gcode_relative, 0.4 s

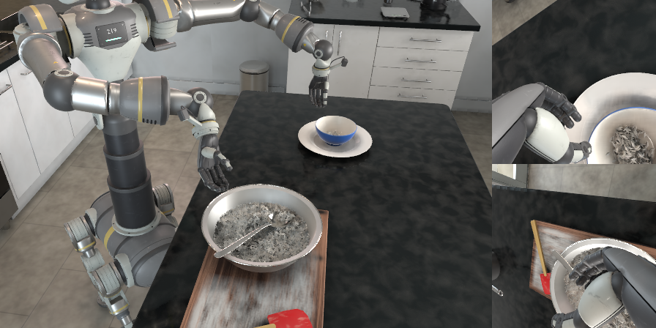R 699 -2 270, 98 6 -18, -15 -37 -92, 46, tips 12 10 104, 18 68 105, 4 68 105, -11 69 102, -23 70 92. L 362 668 119, 51 -26 -82, 70 -42 57, 26, tips 12 -19 104, 18 -59 105, 3 -58 105, -11 -59 102, -23 -61 92. Camera 1394 -444 879, -66 48 -57, 59 81 0

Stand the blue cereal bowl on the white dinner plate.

T1 G91 G1 X0.0 Y0.0 Z0.0 A0.0 B0.0 C0.0 S46.3
T2 G91 G1 X-16.5 Y-20.2 Z25.9 A0.0 B0.0 C0.0 S26.8
